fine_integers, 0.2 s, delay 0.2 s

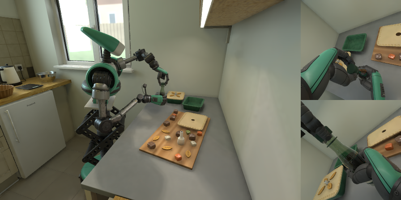R 490 -13 113, 68 71 -17, 72 -69 1, 0, tips 15 40 121, 21 53 124, 4 48 122, -12 51 122, -28 60 108. L 463 -43 230, 0 0 -100, -98 -19 0, 22, tips 15 -28 124, 24 -65 125, 6 -64 124, -10 -42 56, -22 -42 51. Base. Camera 255 -1169 540, 9 93 -36, 100 -10 0
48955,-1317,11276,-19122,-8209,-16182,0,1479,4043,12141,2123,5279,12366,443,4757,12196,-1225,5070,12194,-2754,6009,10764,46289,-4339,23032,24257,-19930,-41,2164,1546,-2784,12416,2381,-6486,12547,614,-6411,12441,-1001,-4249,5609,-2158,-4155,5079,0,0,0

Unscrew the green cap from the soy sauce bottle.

48936,-1331,11279,-19169,-8226,-16150,0,1519,5574,11618,2055,4490,12093,452,4647,12135,-1226,5065,12195,-2704,5710,10705,46205,-4336,24074,24241,-19962,-112,652,1922,-5863,11130,2114,-4775,11945,514,-5014,11943,-1042,-4198,5586,-2114,-4157,5066,3,-1,-2
